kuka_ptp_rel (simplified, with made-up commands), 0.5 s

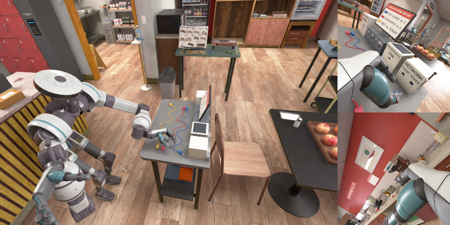R joints 73 31 22 135 -7 -93 94, 608 -568 490, 99 -12 3, -12 -99 6, 119, tips 21 -14 152, 30 130 154, 6 130 155. L joints 84 25 -61 116 -5 -102 140, 805 13 87, 76 -36 -53, -42 -91 1, 16, tips 21 -32 153, 23 -84 155, 9 -54 93. Torso joints 375. Base. Camera 993 -723 1023, -20 74 -65, 98 21 -6

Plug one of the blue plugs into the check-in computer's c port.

R: PTP_REL {A1 0.07, A2 0.02, A3 -0.06, A4 0.01, A5 -0.02, A6 -0.06, A7 0.00}
L: PTP_REL {A1 -1.13, A2 -0.96, A3 -1.56, A4 -3.52, A5 -1.60, A6 1.14, A7 1.08}
L: GRIP(16.4)
